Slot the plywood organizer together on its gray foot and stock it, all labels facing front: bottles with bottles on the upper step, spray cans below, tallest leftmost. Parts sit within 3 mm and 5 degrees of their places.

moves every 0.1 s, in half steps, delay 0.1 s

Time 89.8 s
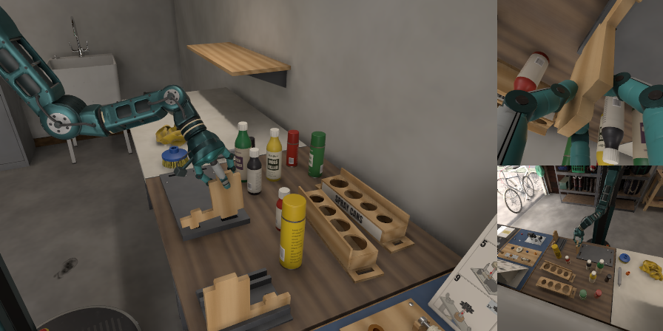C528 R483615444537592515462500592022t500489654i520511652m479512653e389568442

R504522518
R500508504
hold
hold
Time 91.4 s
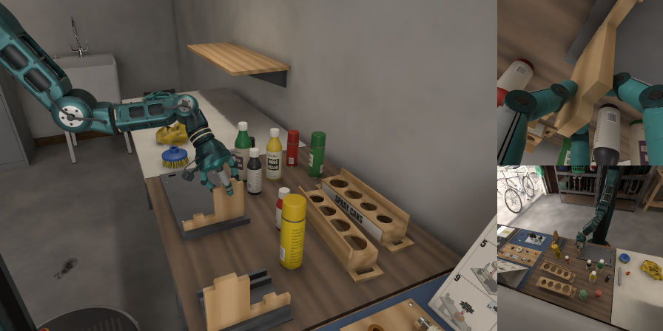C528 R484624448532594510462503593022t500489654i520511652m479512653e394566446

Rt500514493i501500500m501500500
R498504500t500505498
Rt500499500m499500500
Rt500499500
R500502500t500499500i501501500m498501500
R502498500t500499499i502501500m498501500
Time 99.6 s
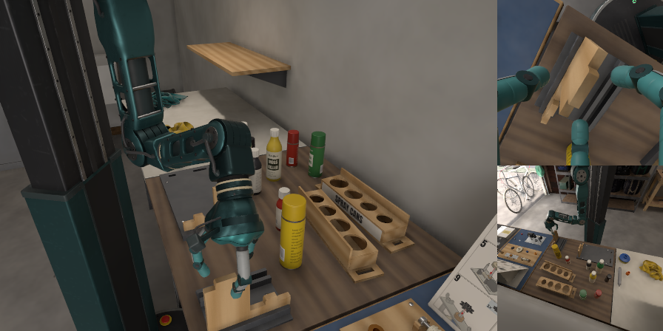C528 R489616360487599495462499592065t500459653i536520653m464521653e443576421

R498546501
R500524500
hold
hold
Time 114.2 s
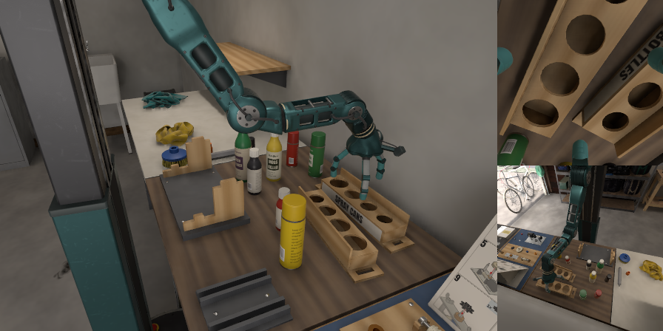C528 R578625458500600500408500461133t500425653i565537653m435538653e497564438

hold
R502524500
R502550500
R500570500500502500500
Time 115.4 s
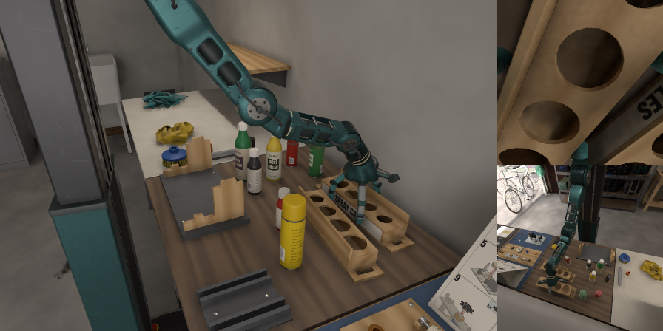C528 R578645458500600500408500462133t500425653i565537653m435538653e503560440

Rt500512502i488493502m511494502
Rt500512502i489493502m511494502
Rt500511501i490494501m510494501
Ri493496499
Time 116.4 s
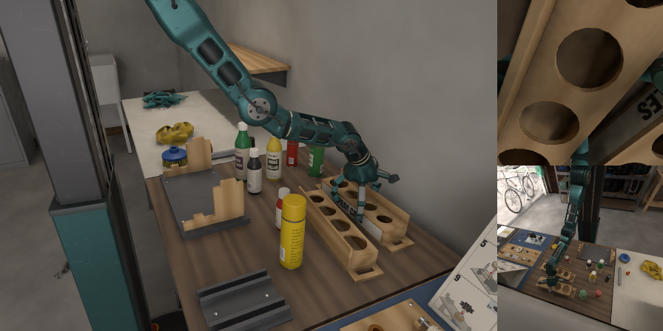C528 R578645458500600500408500462102t500438653i550529652m449529653e503560440

hold
hold
Rt500511500i496498500m506497500
Rt500517499i493496500m509495499
R500496500t500521499i490494500m512493500
Rt500524499i487493499m514492499
Ri485492499m515492499
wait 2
R500476500
R498450502498496500500
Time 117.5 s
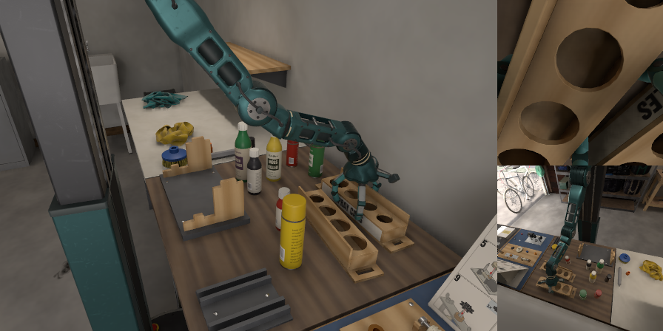C528 R578645458500600500408500462101t500438653i549528653m450529653e503560440

R483424516492476502500
R463408530486454503500
R449406539484436499500
R441416541481424498500
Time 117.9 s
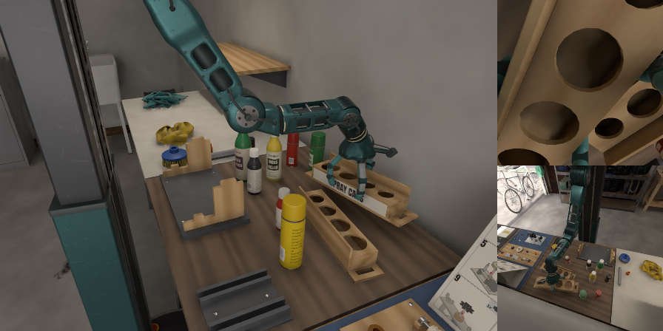C528 R573628462500600493419496441101t500438653i549528653m450529653e496565440

R439428539479420496500
R440434537480420492500
R440442535482420489500
R439448533481422488500
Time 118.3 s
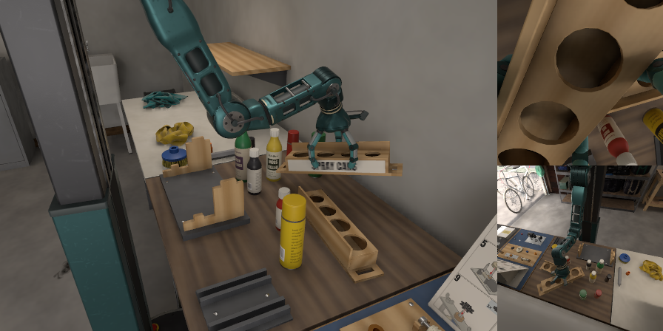C528 R559611471517597481472486405101t500438653i549528653m451529653e485570442

R439452533480422484500
R437456533481422479500
R435460534483422477500
R436462536483424475500
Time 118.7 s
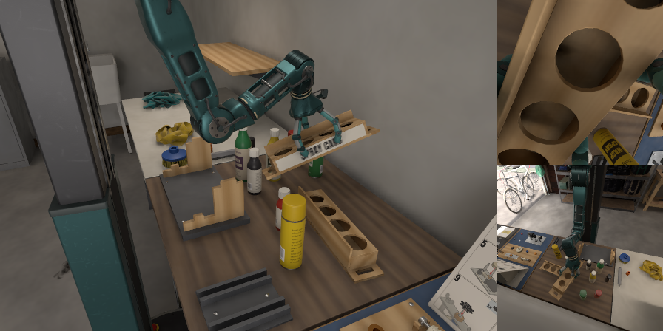C528 R548602477539590483519474405101t500437653i549528653m451529653e477572442

R434464536482424473500
R432466536484426471500
R430468537483426469500
R430468539483426469500
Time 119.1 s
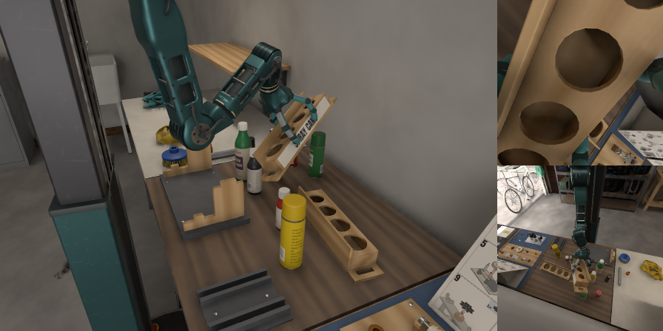C528 R534594485563578502559454433101t500437653i549528653m451528653e465575438

R429468541485428468500
R429470541485428466500
R429472541485428466500
R429474543485430466500
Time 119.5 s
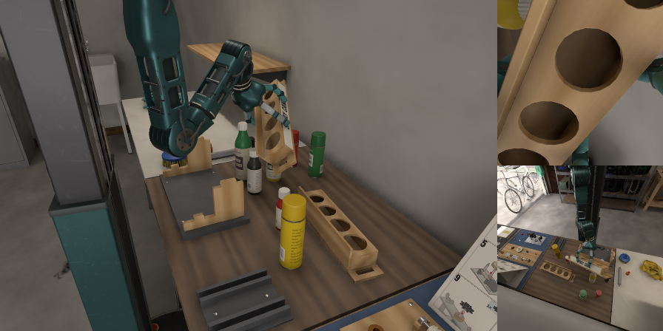C528 R517586496571560536568429484100t500437653i549528653m451528652e454576430

R427480543483430465500
R423482544483428465500
R421486543483428467500
R420492539481428467500
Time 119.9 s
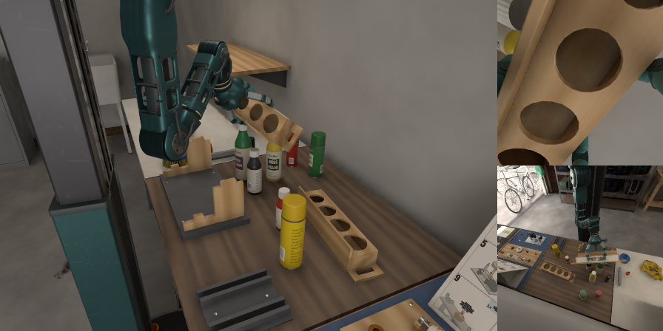C528 R502582505561550562548415521100t500437653i549528653m451528653e451576426

R417498535481428465500
R415502534481428465500
R413506526481430465500
R412512520479430466500
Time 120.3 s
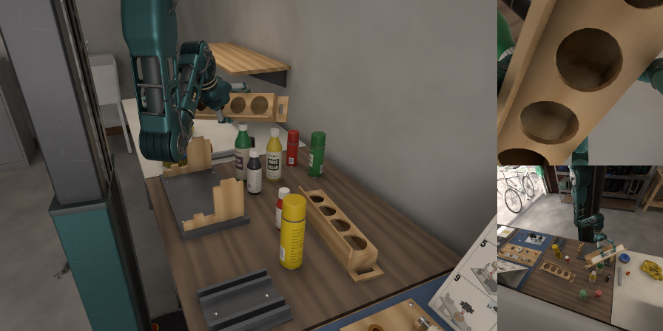C528 R483582513534548581504413549100t500437653i549528653m451528653e452576422

R411518512477430466500
R413520505477430466500
R416524497477430466500
R420530490476430464500
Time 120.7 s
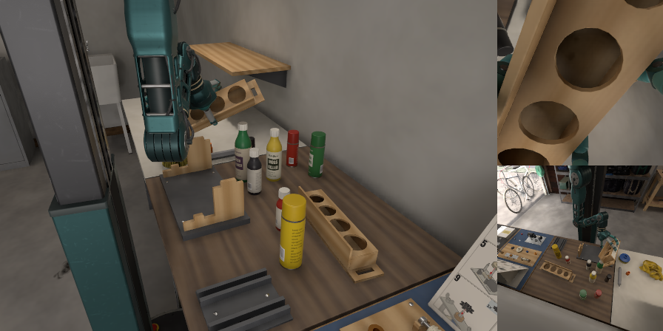C528 R463586515504557582454428552100t500437653i549528653m451528653e454576422

R425534481476432464500
R429536472474432464500
R438540464472432463500
R444542456470434461500
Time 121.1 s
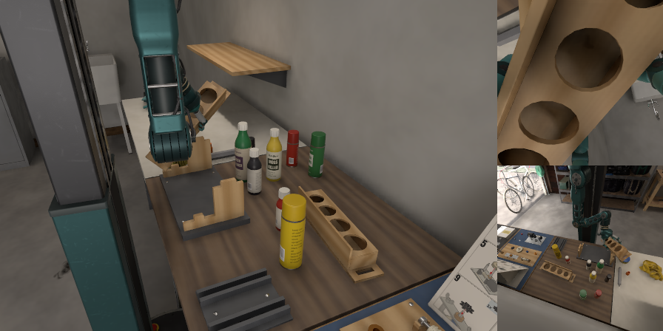C528 R446595510483574565415455529100t500437653i549528653m451528653e456576422

R456546446468436462500
R468550435466438462500
R484558422462440463500
R498564413460446465500
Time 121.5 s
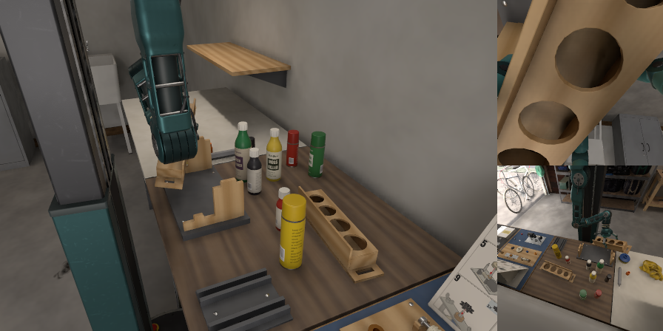C528 R437607497483592535402486490100t500437653i549528653m451528653e458576421

R513566412461456469500
R522564420465468477500
R521556443474484485500
R513544465484494493500
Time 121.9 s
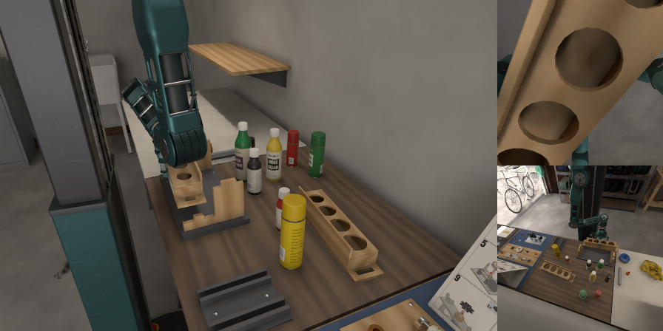C528 R441621478498600504407499463100t500437653i549528653m451528653e463575416

R505524485493498497500
hold
hold
hold
R507504503
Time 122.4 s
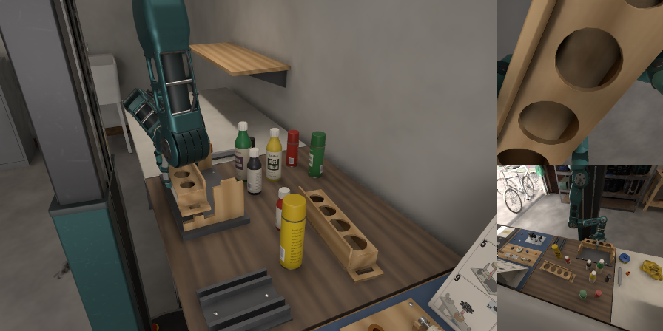C528 R442626474500600500408500461100t500437653i549528653m451528653e465574415

R513512503
R511514502
R507512503
R502512502
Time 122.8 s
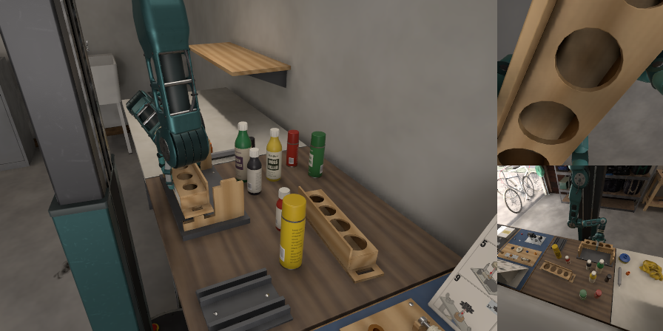C528 R444628475499600500408499462100t500437653i549528653m451528653e465574414

R500512500
R500512500
R500512500
R500514500
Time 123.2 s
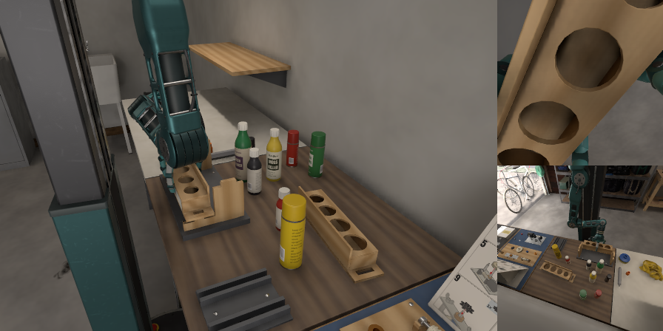C528 R444632475500600500408500462100t500437653i549528653m451528653e465574413

R500516500
hold
hold
R500500500
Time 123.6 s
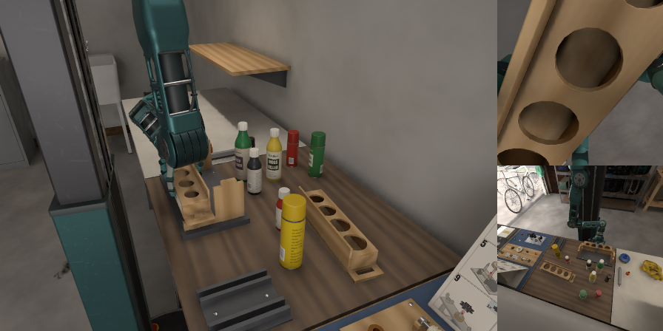C528 R444635475500600500408500462100t500437653i549528653m451528652e465574413

hold
R500502500500500500500t500518500i498499500m502499500
Rt500506500i499500500m501500500
Rt500499500i501500500m499500500
Rt500499500
Rt500499500i501501500m499501500
R500500500t500499500i502501500m498501500
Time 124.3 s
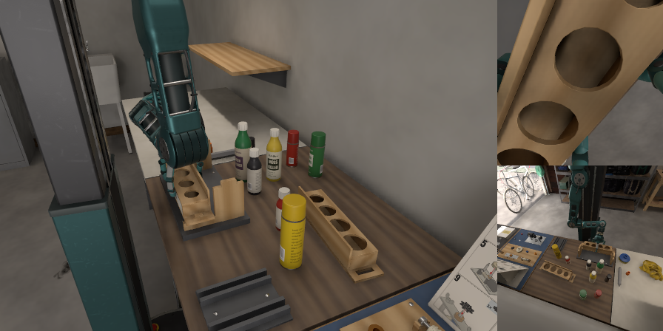C528 R444635475499600500408499462104t500434652i550529653m450529652e465574413

R500494500t500496500i507504500m494504500
R500472500t500491500i513507500m488507500
R500448502t500488500i515509500m484509500
R501422506502500502500t500492500m489507500
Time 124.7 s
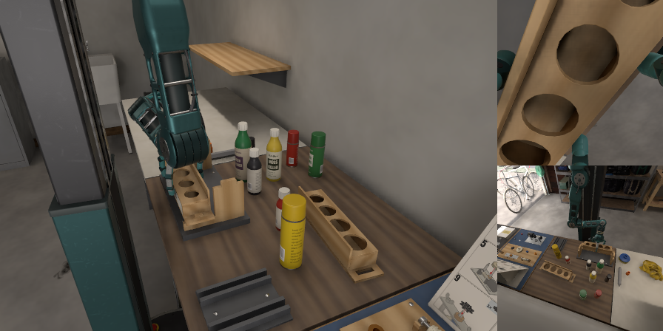C528 R444631475499600500408500462122t500428653i559534653m441534653e465574413

R507408513t500496500
R544428526502514500500
R589460535502530500500
R617482523500546500500t500501500
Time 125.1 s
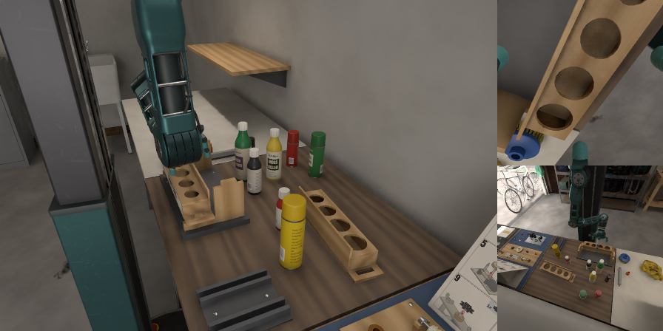C528 R451614479499600502405499468139t500422652i567539653m433539653e462575415

R625492501500558500500
R625490481505568497500
R622482469511574494500
R618478460515578493500
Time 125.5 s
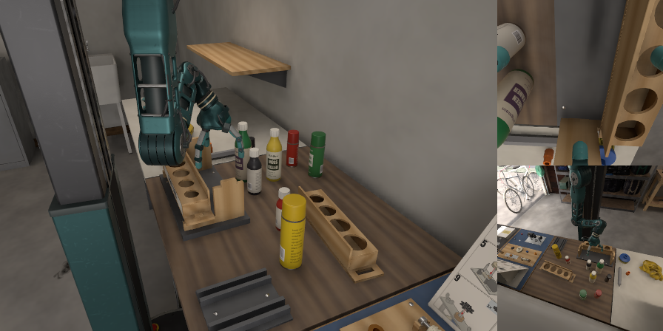C528 R480611478500600507402499520138t500423652i567539653m433539653e451575417

R615478452514580489500
R614490448509576486500
R616504446505570487500
R614522446502562489500
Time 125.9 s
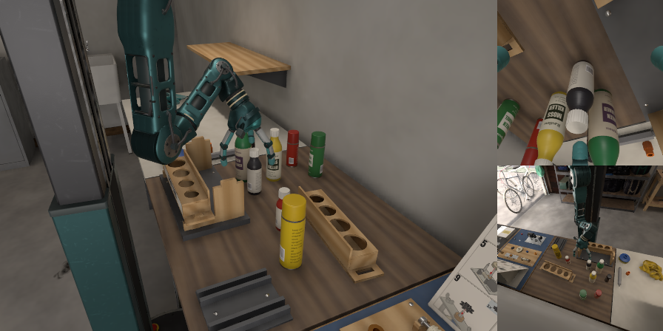C528 R502608469511599512424501564138t500423652i567539653m433539653e449576421

R612532447498556492500
R609538445495552497500
R609540443496552501500
R608538439497556507500
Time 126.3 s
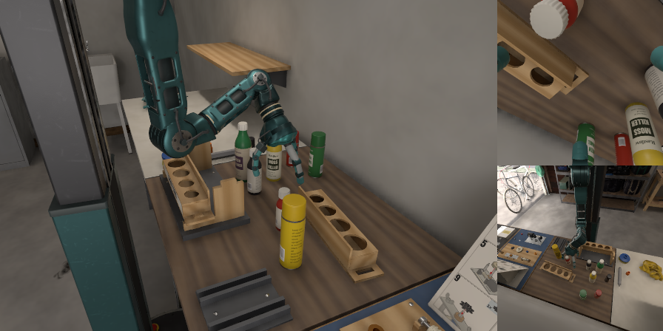C528 R526615457517598506456503590138t500423652i567539653m433539653e455576431

R605530434500560510500
R598522429503564514500
R585518428503564516500
R553518440501552516500
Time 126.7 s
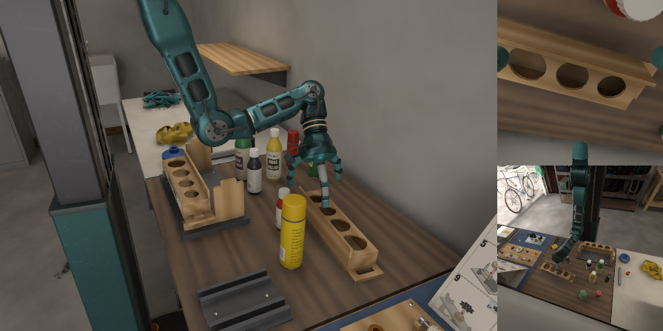C528 R550622441507600501506499600138t500423652i567539653m433539653e484570439

R520522459501536514500
R502516479500518508500
R497504495498506502500
hold
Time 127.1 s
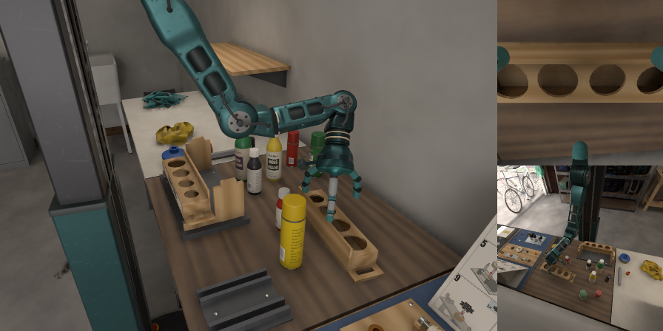C528 R552625435500600501523499597138t500423652i567539653m433539653e492567438

hold
hold
hold
hold
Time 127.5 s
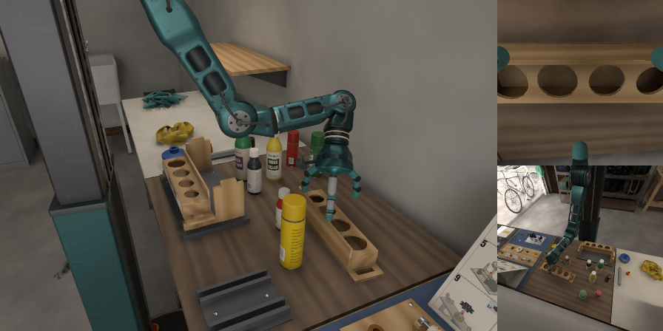C528 R552625435500600500523500597138t500423652i567539653m433539653e492567438

R500502500
hold
hold
hold
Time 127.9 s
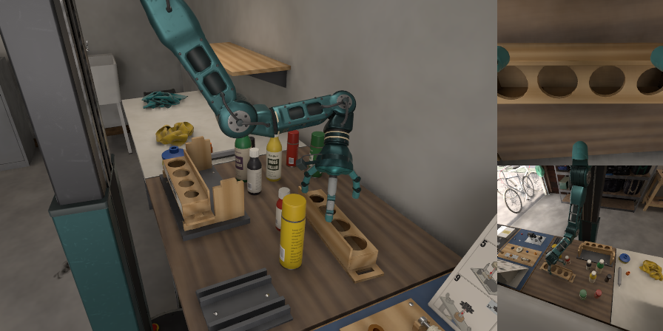C528 R552625435500600500523500597138t500423652i567539653m433539653e492567438

R502524500
R502550498
R500566498
R500572500
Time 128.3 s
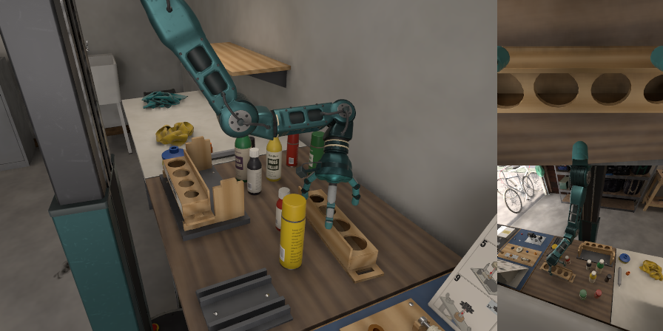C528 R553634435500600500523500597138t500423652i567539653m433539653e493567438

R500564500
R500548500500500500500
R500526500
hold
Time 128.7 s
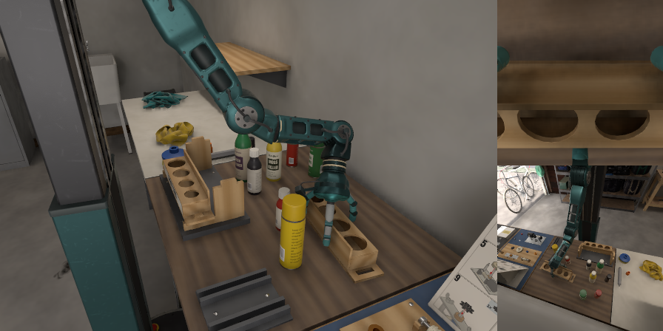C528 R552645435500600500523500597138t500423652i567539653m433539653e496565439

hold
hold
Rt500506500i495497500m505497500
Rt500507501i493496501m515491503
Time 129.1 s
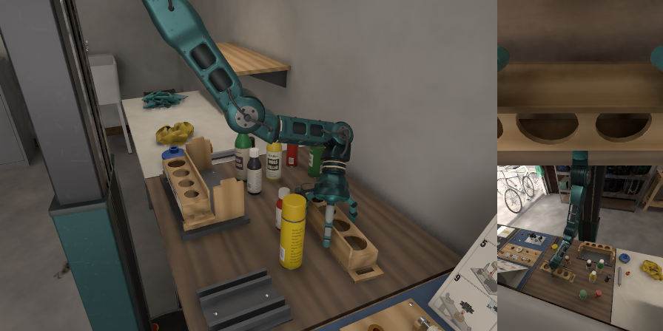C528 R552645435500600500523500597138t500423652i567539653m433539653e496565439

Rt500507501i493496501m515491503
Rt500507500i493496500m515492502
Rm510494500
Rt500505499i495497499m512493500
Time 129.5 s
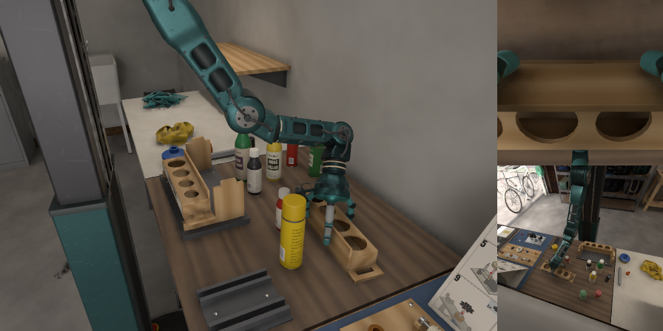C528 R553645435500600500523500597114t500433653i558534653m447531655e496565439

Rt500506499i495497499m514492500
Rt500508500i493496500m515491500
Rt500511500i491495500
Rt500513500i489494500
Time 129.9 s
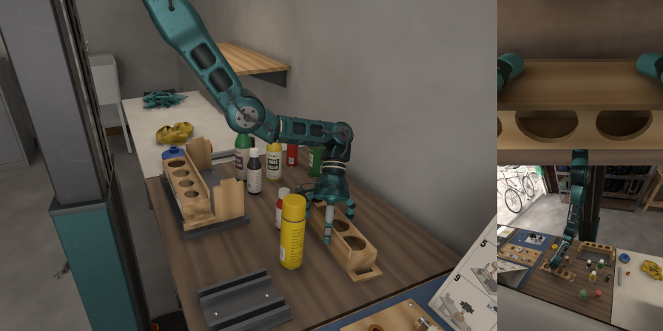C528 R553645435500600500523500597109t500436652i556532652m448530655e496565439

Rt500515500i488493500
Rt500515500i488493501
R500496500
R502474500
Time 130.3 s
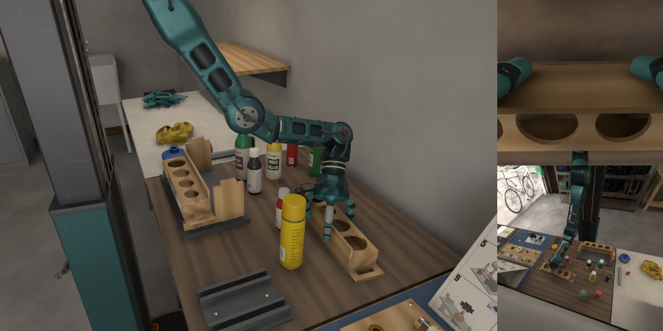C528 R552645435500600500523500597102t500444652i551529652m445531655e496565439

R505452503503504495500
R514442518511524482500
R519442531520546467500
R526448538527560462500
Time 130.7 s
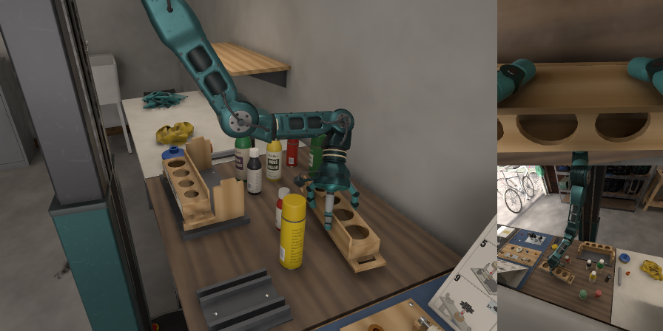C528 R555635438510599505535492593100t500446653i549528653m445532655e492567438

R530458537529566463500
R530460535532568465500
R525458532534568468500
R520456529538568474500
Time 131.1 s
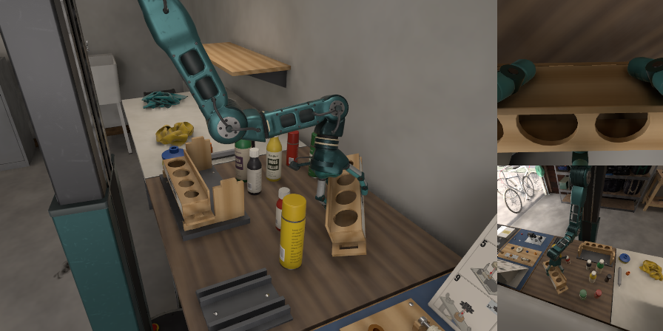C528 R562626446541590513568460561100t500446653i549528653m445532655e486570436

R513454526541568479500
R509448525544570485500
R503446524545568491500
R493446526549566498500
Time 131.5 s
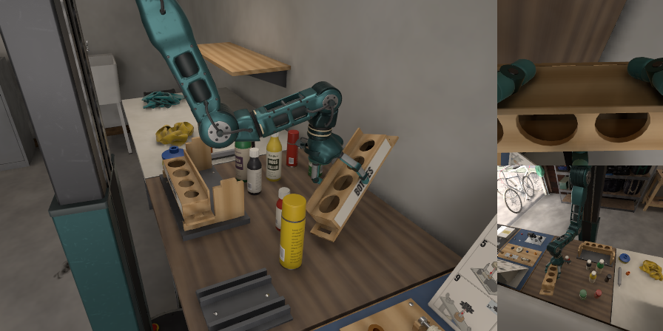C528 R565615452560579512579439504100t500446653i549528653m445532655e481572435

R483446528552564504500
R473444528551562510500
R463442528553560518500
R447442529550558526500
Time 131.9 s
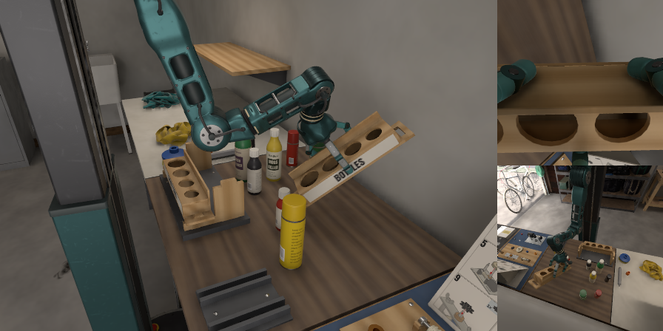C528 R559601459561579512567457439099t500447653i549528653m444532655e476573433

R433444530548554533500
R416450529543550540500
R402454530535544544500
R391466535524540546500
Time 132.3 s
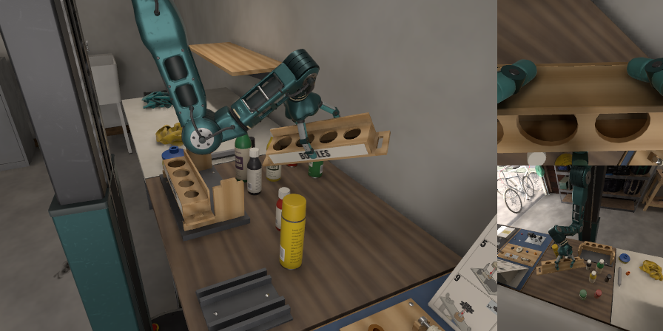C528 R541590466542589518543498410099t500447653i549528653m444532655e470575432

R383480538516536548500
R382492542508532547500
R383502546499528543500
R386512550493526538500
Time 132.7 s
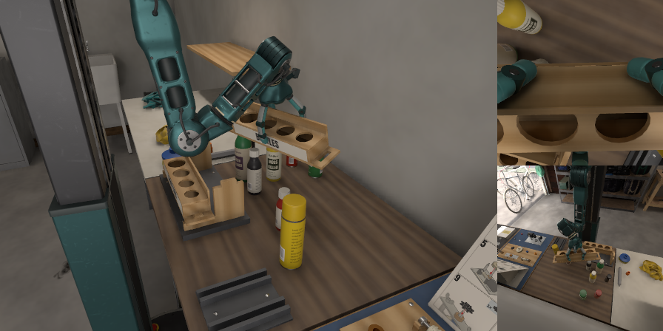C528 R518588473517597518520514403099t500447653i549528653m444532655e463576432

R385520548488526533500
R384526542487524525500
R383530536485522517500
R387536527486520509500
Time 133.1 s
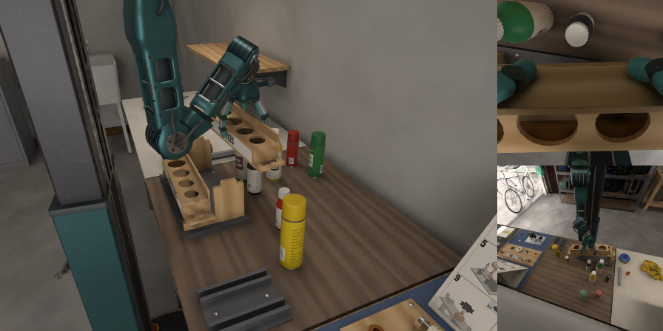C528 R492593483498600507498507400099t500447653i549528653m444532655e453576429

R398540519488516500500
R425542511493510495500
R454538505499506494500
R480522502
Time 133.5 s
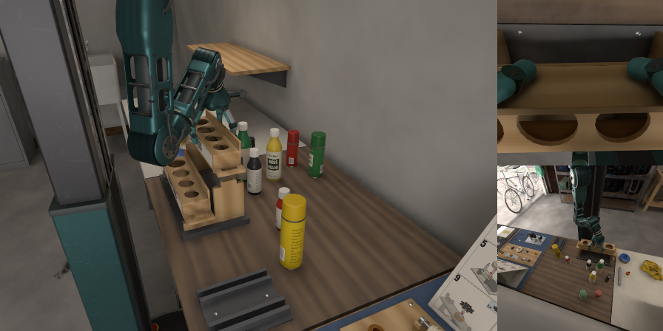C528 R473602487499600500488499401099t500447653i549528653m444532655e448575418

R494508499
hold
R500498500
R502498500
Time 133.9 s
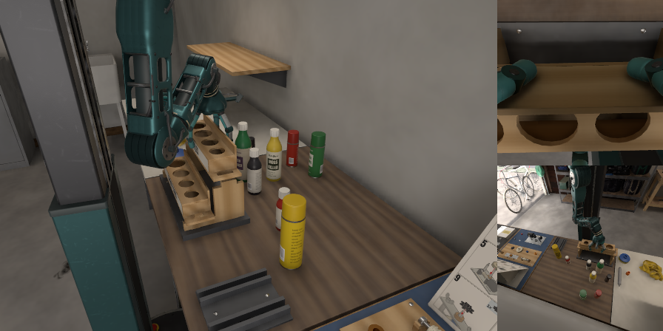C528 R471604487500600500487500401099t500447653i549528653m444532655e447575414

R506504501500500498500
R513510502499502496500
R511512502
R506512501
